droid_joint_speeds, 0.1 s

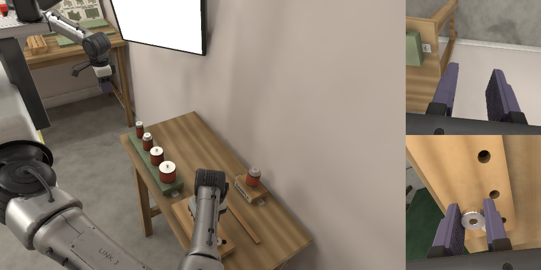R joints 70 68 -84 121 77 -83 -29, 419 -334 79, 0 0 -100, 99 -14 0, 25. L joints 120 71 -122 137 94 -81 -122, 349 310 188, 0 0 -100, 7 100 0, 35. Torso joints 273. Base. Camera 131 -699 842, 42 61 -67, 85 -53 6

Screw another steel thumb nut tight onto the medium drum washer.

[0.26, -0.33, 0.15, 0.20, 0.19, -0.39, -0.20, 0.83, 0.00, 0.00, 0.00, 0.00, 0.00, 0.00, 0.00, 0.62, 0.000, 0.000, 0.000, 0.00]
